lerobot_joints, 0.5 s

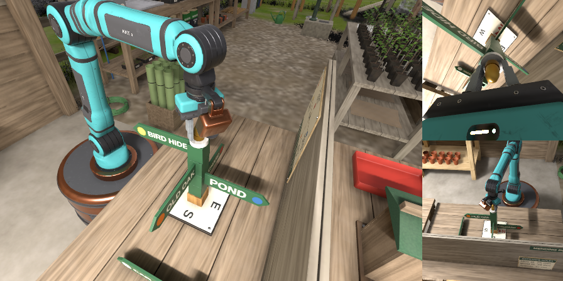R joints -4 5 84 0 90 27, 710 40 334, 0 0 -100, 40 92 0, 40. Camera 1012 -281 712, -46 57 -68, 75 66 5
{"j1.pos": -3.6, "j2.pos": 5.2, "j3.pos": 84.0, "j4.pos": -0.3, "j5.pos": 90.5, "j6.pos": 27.1, "grip.pos": 37}

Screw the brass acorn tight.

{"j1.pos": -3.5, "j2.pos": 5.1, "j3.pos": 84.1, "j4.pos": -0.1, "j5.pos": 90.4, "j6.pos": -42.4, "grip.pos": 37}
